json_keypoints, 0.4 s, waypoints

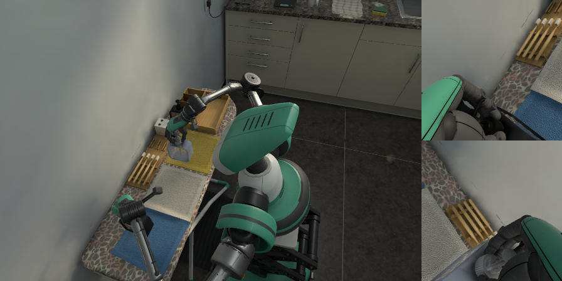R 470 -149 974, 1 0 -100, 92 38 0, 27, tips 15 26 124, 21 67 125, 4 68 125, -12 61 121, -28 63 109. L 490 229 981, 0 -1 -100, -87 49 -1, 20, tips 15 -29 124, 21 -59 125, 4 -70 125, -12 -63 122, -27 -62 109. Base. Camera 48 551 1903, 23 -61 -76, -95 -30 -5
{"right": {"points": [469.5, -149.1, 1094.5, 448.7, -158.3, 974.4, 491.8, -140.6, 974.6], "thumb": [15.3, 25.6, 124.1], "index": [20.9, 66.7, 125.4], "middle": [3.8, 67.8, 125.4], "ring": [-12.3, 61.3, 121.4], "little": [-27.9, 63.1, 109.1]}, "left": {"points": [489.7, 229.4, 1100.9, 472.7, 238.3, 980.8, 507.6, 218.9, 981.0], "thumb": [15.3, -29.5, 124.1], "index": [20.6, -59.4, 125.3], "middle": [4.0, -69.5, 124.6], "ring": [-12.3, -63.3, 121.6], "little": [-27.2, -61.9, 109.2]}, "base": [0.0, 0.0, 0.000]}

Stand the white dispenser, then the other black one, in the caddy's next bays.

{"right": {"points": [469.3, -149.3, 1094.8, 455.4, -155.7, 974.7, 484.8, -143.5, 974.9], "thumb": [18.2, 52.7, 115.1], "index": [20.1, 51.0, 120.6], "middle": [4.4, 57.9, 121.7], "ring": [-12.3, 61.2, 121.4], "little": [-27.8, 63.1, 109.1]}, "left": {"points": [489.2, 228.5, 1101.2, 478.8, 234.6, 981.1, 500.7, 222.5, 981.2], "thumb": [16.1, -56.6, 114.1], "index": [19.9, -46.3, 120.2], "middle": [4.5, -57.8, 119.9], "ring": [-11.5, -59.3, 120.4]}, "base": [0.0, -40.9, 0.000]}
